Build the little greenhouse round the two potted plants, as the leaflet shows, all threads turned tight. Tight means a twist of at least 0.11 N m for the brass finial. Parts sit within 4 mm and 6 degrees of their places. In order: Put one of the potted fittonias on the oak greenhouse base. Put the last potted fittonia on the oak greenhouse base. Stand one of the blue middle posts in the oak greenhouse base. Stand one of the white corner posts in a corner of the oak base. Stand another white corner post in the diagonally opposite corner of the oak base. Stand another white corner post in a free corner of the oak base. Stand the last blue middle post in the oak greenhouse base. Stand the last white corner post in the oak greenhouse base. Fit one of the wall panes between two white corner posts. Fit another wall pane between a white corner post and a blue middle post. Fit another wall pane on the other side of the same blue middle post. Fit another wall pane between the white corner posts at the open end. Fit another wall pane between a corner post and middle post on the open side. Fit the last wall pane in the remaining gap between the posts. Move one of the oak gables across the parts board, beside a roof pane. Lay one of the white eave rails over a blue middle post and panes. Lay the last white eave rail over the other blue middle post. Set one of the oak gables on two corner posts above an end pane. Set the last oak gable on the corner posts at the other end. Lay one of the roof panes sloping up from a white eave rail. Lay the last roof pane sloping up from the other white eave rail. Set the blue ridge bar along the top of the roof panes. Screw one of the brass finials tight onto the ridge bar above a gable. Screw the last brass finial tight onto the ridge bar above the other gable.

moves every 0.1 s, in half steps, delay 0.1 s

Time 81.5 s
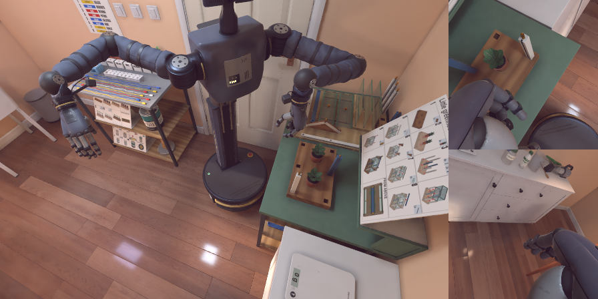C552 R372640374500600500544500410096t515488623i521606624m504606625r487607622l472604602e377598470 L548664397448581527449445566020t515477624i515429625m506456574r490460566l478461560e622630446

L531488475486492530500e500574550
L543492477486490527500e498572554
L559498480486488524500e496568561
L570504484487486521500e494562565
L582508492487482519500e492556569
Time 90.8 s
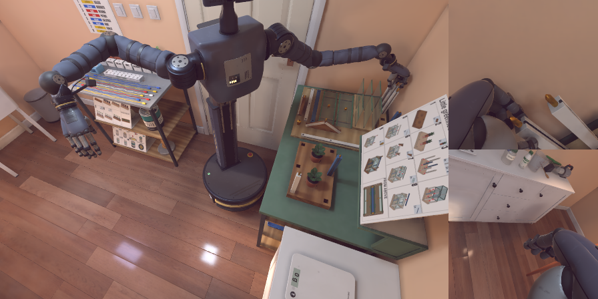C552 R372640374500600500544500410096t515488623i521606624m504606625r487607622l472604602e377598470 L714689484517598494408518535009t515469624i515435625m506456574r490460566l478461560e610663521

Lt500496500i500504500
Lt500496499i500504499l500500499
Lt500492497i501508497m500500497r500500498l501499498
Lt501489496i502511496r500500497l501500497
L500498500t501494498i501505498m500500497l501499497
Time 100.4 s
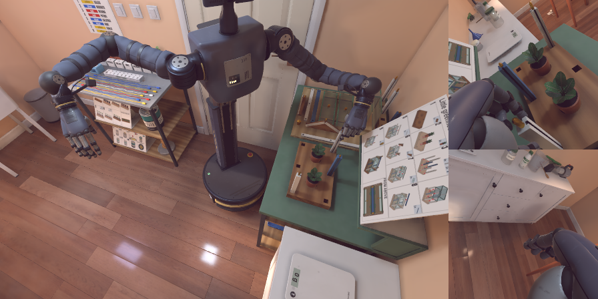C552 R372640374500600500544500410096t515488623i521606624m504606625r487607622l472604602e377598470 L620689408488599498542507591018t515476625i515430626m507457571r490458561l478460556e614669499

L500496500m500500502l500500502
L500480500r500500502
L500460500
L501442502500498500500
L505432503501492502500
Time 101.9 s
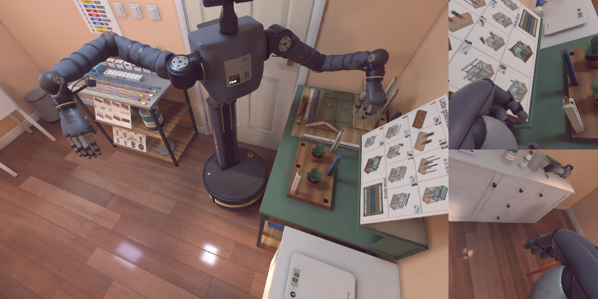C552 R372640374500600500544500410096t515488623i521606624m504606625r487607622l472604602e377598470 L637670420484598492489506599019t515477625i515429626m507456574r490460566l479461559e615663511

L534498526501464504500
L533498524499464506500
L533498524499464506500
L533498524500464503500e487514506
L532498526500464503500
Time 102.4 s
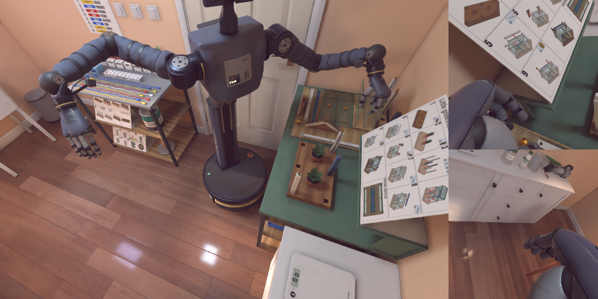C552 R372640374500600500544500410096t515488623i521606624m504606625r487607622l472604602e377598470 L646669427482597486456505590019t515477625i515429626m507456574r490460566l479461559e612665515

L532498526498464504500
L530498524498464504500
L530498524498464504500
L530498524497464503500
L529498523497464503500
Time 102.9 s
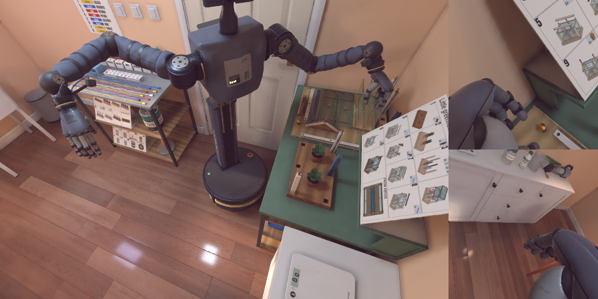C552 R372640374500600500544500410096t515488623i521606624m504606625r487607622l472604602e377598470 L655669434484596479428504569019t515477625i515429626m507456574r490460566l479461559e609668516

L529498523498464504500
L529498523498464504500
L530498524497464503500
L529498525496464501500
L528498524496464501500
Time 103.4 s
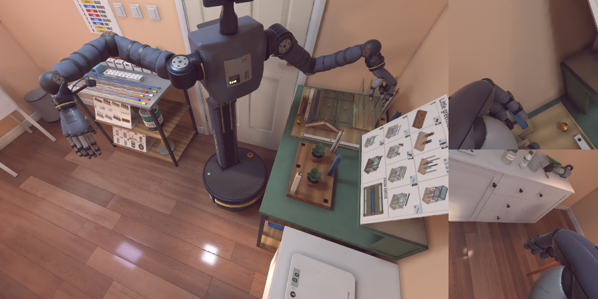C552 R372640374500600500544500410096t515488623i521606624m504606625r487607622l472604602e377598470 L663668440490595471409503542019t515477625i515429626m507456574r490460566l479461559e607670516

L526498522497464503500
L529498523497462503500
L529498523496462501500
L529498523496464501500
L529498523497464500500
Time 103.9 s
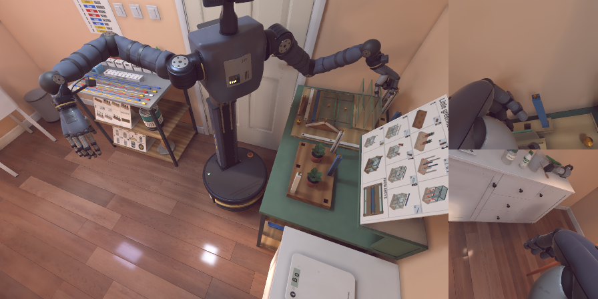C552 R372640374500600500544500410096t515488623i521606624m504606625r487607622l472604602e377598470 L671668446499594465400502508019t515477625i515429626m507456574r490460566l479461559e606672515

L529500523497464500500
L529498523494464499500
L529498523494464499500
L530498524496464498500
L530498524496464498500
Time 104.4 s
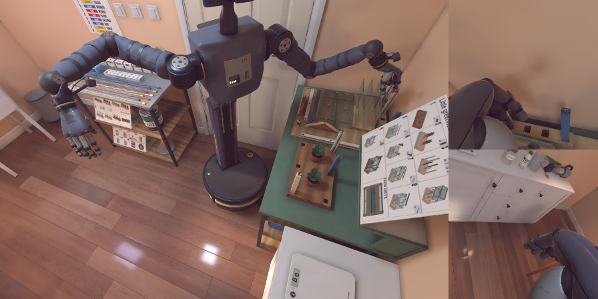C552 R372640374500600500544500410096t515488623i521606624m504606625r487607622l472604602e377598470 L680667452511592462403501474019t515477625i515429626m507456574r490460566l479461559e607672512

L530498524497464500500e511492491
L532498526496464498500
L533498527496464498500
L533500524496462498500
L536498525497462497500
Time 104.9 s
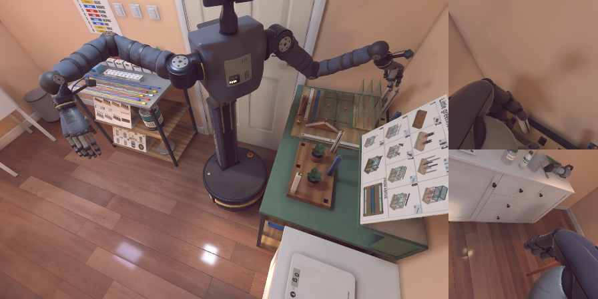C552 R372640374500600500544500410096t515488623i521606624m504606625r487607622l472604602e377598470 L689667459525590464417500444019t515477625i515429626m507456574r490460566l479461559e609671508

L537498526497464497500
L539500528497464497500
L538502531496464495500
L541506531496464495500e516486484
L540516529499466496500e516486484
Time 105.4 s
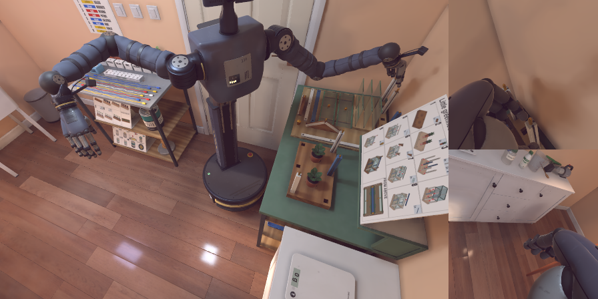C552 R372640374500600500544500410096t515488623i521606624m504606625r487607622l472604602e377598470 L698666466537589472439500421019t515477625i515429626m507456574r490460566l479461559e613669502

L537524526499468496500e512490483
L524532516497478497500
L511532507499488498500
L501522502
hold
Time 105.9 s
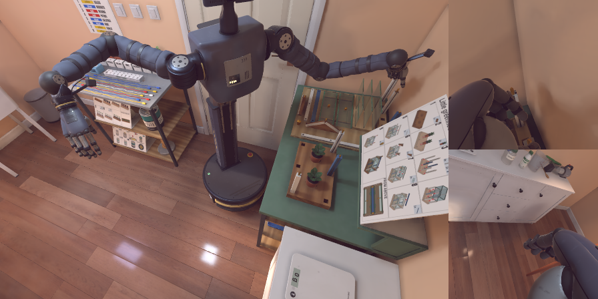C552 R372640374500600500544500410096t515488623i521606624m504606625r487607622l472604602e377598470 L708673472546587481462500408019t515477625i515429626m507456574r490460566l479461559e615667499

hold
hold
L500520497500498500500
L503540497
L503552497
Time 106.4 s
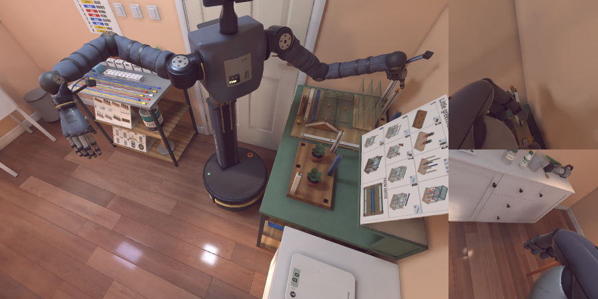C552 R372640374500600500544500410096t515488623i521606624m504606625r487607622l472604602e377598470 L708675472546587481463500407019t515477625i515429626m507456574r490460566l479461559e614668498

L502552499
L500550500
L500540500
L500522500
L498508501
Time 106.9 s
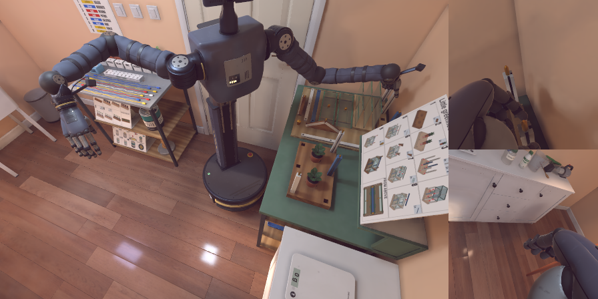C552 R372640374500600500544500410096t515488623i521606624m504606625r487607622l472604602e377598470 L708688472546587481463500407019t515477625i515429626m507456574r490460566l479461559e611673498

hold
Lt500495500i500505500
Lt500494500i500506500
Li500506500
Lt500495500i500507500
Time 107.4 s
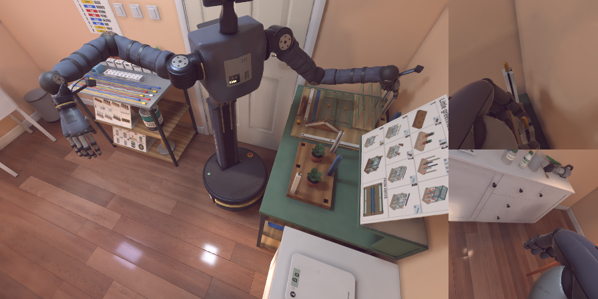C552 R372640374500600500544500410096t515488623i521606624m504606625r487607622l472604602e377598470 L708689472546587481463500407014t515473625i516433626m507456574r490460566l479461559e610673498

Lt500495500i500507500
Li501507500
Lt500498499i501503499
Lt500492497i501509497m500500499r500500499
Lt501485495i502514494m500500497r500500497l501499498
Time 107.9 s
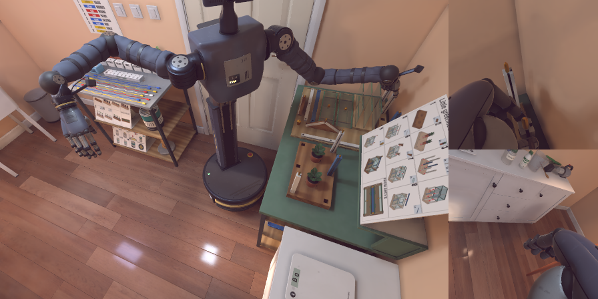C552 R372640374500600500544500410096t515488623i521606624m504606625r487607622l472604602e377598470 L708689472546587481463500407007t515469625i516439626m507456574r490460566l479461559e610673498

Lt502482494i503518493
L500498500m500500497r500500497l501499497
L500486500t502482494m500500497r500500497e507492505
L500474500m500500497l500500498
L500470500m500500497r500500497l500500498
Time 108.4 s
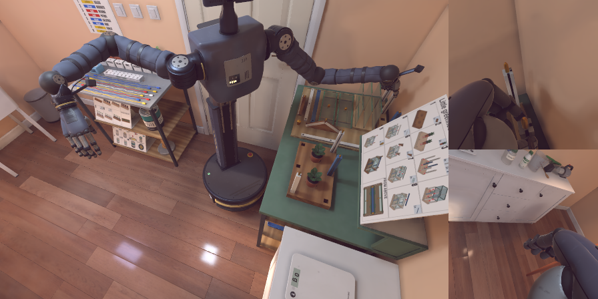C552 R372640374500600500544500410096t515488623i521606624m504606625r487607622l472604602e377598470 L708688472546587481463500407005t515468624i517441625m507456570r490460562l479460556e611672498

L500472500
L500480500m500500497r500499497l500499498
hold
Lm500500497r500499498l500499498
hold
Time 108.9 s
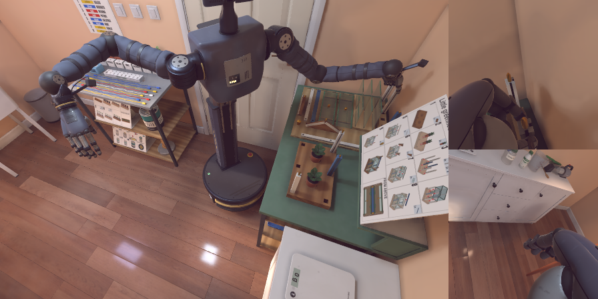C552 R372640374500600500544500410096t515488623i521606624m504606625r487607622l472604602e377598470 L708683472546587481463500407005t515468624i517441625m507456566r490459558l478460553e612671498

L500496500t503483495m500499498r500499498l500499498
L500478500500504500500
L499456498501512502500
L496428495503520500500m500500499r499498499
L491406492503526500500e522468521
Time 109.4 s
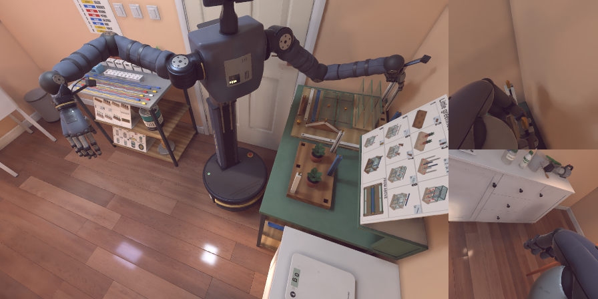C552 R372640374500600500544500410096t515488623i521606624m504606625r487607622l472604602e377598470 L708676472545587479458500409005t516468624i517441625m507455564r490458556l478458551e613669499

L482396484504532502500e523464522
L474398475504536502500e523464515
L463410461504536502500e519470508
L453424453504538502500e515476503
L446444444504538502500e508488501
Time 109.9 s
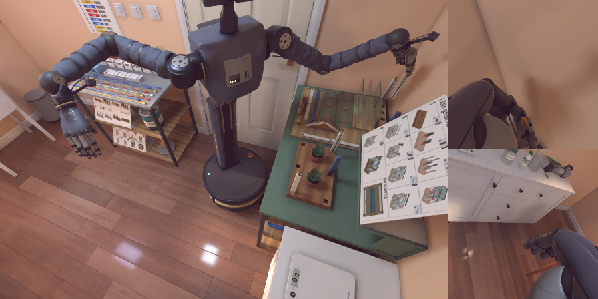C552 R372640374500600500544500410096t515488623i521606624m504606625r487607622l472604602e377598470 L700651464536588470432503427005t516468624i517441625m507455563r490457556l478458551e619661503

L440458440504538499500e505494496
L439470439504538499500e502500496
L439476439503538500500e502500493
L441478438503538500500e504498492
L442480439503540500500
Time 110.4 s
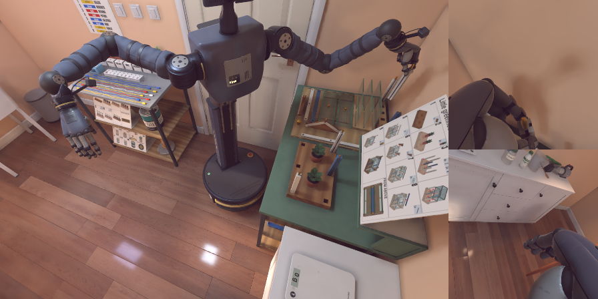C552 R372640374500600500544500410096t515488623i521606624m504606625r487607622l472604602e377598470 L684641448525590463411506455005t516468624i517441625m507455563r490457556l478458551e621659502

L444480442504540499500
L444482442503538497500
L444482442503538497500
L444484442502538499500e512482498
L446484444502538499500t503482494i502516494e515466518
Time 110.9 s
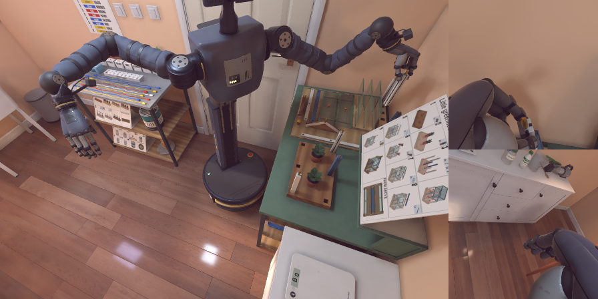C552 R372640374500600500544500410096t515488623i521606624m504606625r487607622l472604602e377598470 L668636432513591460401510489005t516468624i517441625m507455563r490457556l478458551e622658498

L447486445503538497500e518458524
L447488445503538497500e514470507
L446492444502538499500e510486490
L446494441500538497500
L446496441500538497500
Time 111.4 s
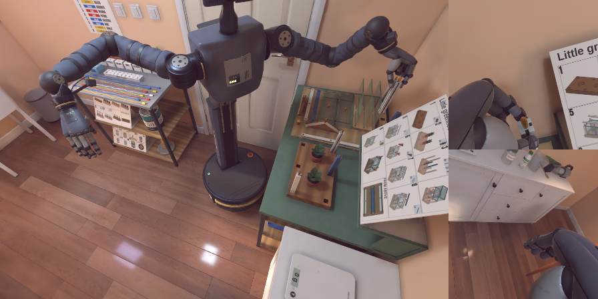C552 R372640374500600500544500410096t515488623i521606624m504606625r487607622l472604602e377598470 L652633417501592461404512524005t517468624i517441625m507455563r490457556l478458551e626650500

L446496444500540497500
L446496444500540497500
L446498444499538496500
L446502444499538496500
L444504442499538496500
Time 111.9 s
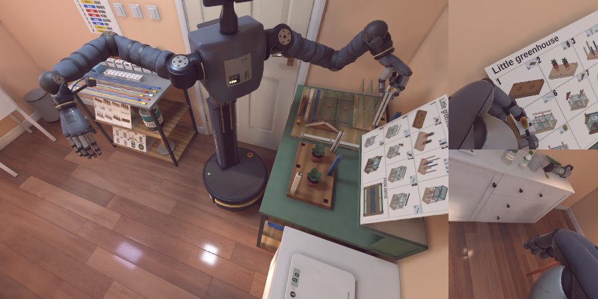C552 R372640374500600500544500410096t515488623i521606624m504606625r487607622l472604602e377598470 L637633402491592463419515557005t517468624i517441625m507455563r490457556l478458551e627649491

L443504441499538496500
L443506441499538496500
L443508441499538496500
L443510441499538496500
L443512441499538496500
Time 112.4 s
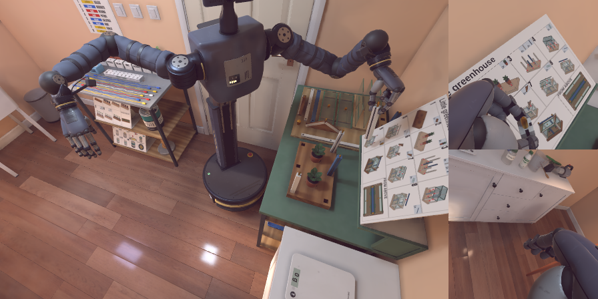C552 R372640374500600500544500410096t515488623i521606624m504606625r487607622l472604602e377598470 L623634388484593467442518579005t517468624i517441625m507455563r490457556l478458551e626651479

L440514440497538497500
L439514439497536497500
L439514436497536497500
L436518436496538495500
L438532437496538495500
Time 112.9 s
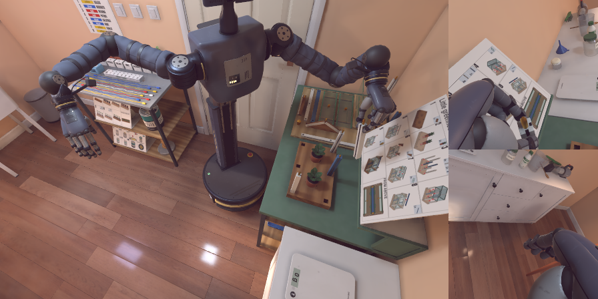C552 R372640374500600500544500410096t515488623i521606624m504606625r487607622l472604602e377598470 L605639370476594474477520595005t517468624i517441625m507455563r490457556l478458551e622653464

L442546439496538498500
L449566448496536498500
L458584459495536497500
L470600470495536497500
L481606480496534498500
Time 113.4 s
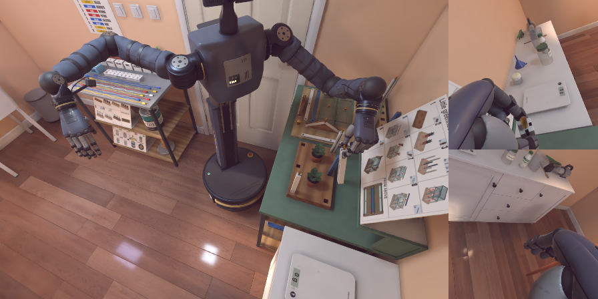C552 R372640373500600500544500410096t515488623i521606624m504606625r487607622l472604602e377598470 L591655356471594481512524596005t517468624i517441625m507455563r490457556l478458551e614659454

L489604486496530498500
L494596492496526498500
L497578497497516500500
L500554500500508500500
L501526502
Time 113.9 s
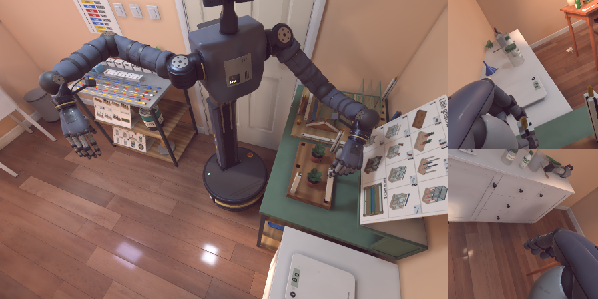C552 R372640373500600500544500410096t515488623i521606624m504606625r487607622l472604602e377598470 L588680353468594485533526591005t517468624i517441625m507455563r490457556l478458551e608667455

hold
hold
hold
L500500500
hold
L500500500499502498500
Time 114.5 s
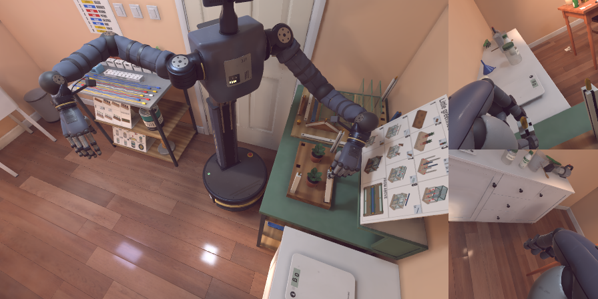C552 R372640374500600500544500410096t515488623i521606624m504606625r487607622l472604602e377598470 L588682353468594486534525591005t517468624i517441625m507455563r490457556l478458551e608668456

L498500501496504495500
L498498501495508494500
L500500503496508493500
L501506502499506496500
L500514500
